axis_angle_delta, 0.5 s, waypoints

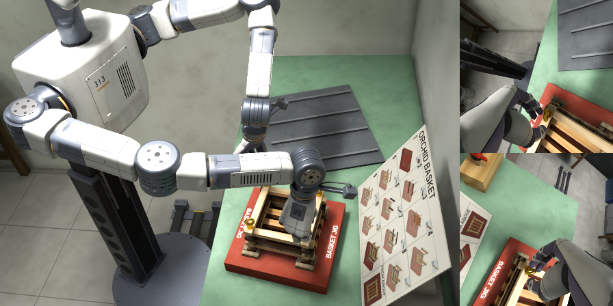R 676 -22 206, -7 47 -88, -1 -88 -47, 18, tips 15 31 124, 24 64 126, 6 64 125, -10 40 66, -21 39 60. L 486 99 206, 43 -20 -88, 85 -24 47, 18, tips 15 -30 125, 23 -64 125, 6 -63 125, -10 -41 66, -21 -38 58. Base. Camera 968 -679 1198, -43 57 -70, 86 49 -12

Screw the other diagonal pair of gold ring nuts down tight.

right position: 0.0 0.5 -2.3; rotation: -0.01 -0.01 1.00 47.3; thumb: 0.0 0.0 0.0; index: 0.0 0.0 0.0; middle: 0.0 0.0 0.0; ring: 0.0 0.0 0.0; little: 0.0 0.0 0.0
left position: 0.5 -0.2 -2.4; rotation: -0.01 0.01 1.00 47.2; gripper: 1.7; thumb: 0.0 -0.1 -0.1; index: 0.0 0.0 0.0; middle: 0.0 0.1 0.0; ring: 0.0 0.0 -0.1; little: 0.0 -0.1 0.1
base: 0.0 0.0 0.0
